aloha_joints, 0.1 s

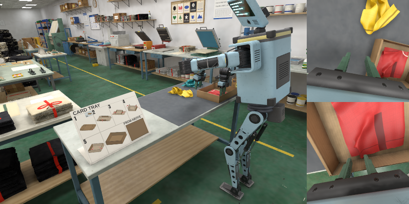R joints 71 21 -96 118 -122 90 99, 272 -37 859, 0 0 -100, 0 -100 0, 36. L joints 89 44 -95 121 65 -76 80, 402 150 943, 20 -8 -98, -1 -100 8, 44. Torso joints 504. Base. Camera -527 1404 1474, 71 -58 -40, -65 -76 -5
[1.553, 0.759, -1.662, 2.111, 1.132, -1.331, 1.404, 0.40, 1.243, 0.366, -1.668, 2.068, -2.132, 1.565, 1.730, 0.33, 0.504, 0.000, 0.000, 0.000]

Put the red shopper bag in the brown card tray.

[1.553, 0.759, -1.662, 2.111, 1.132, -1.331, 1.404, 0.40, 1.237, 0.370, -1.673, 2.070, -2.141, 1.562, 1.731, 0.33, 0.504, 0.000, 0.000, 0.000]
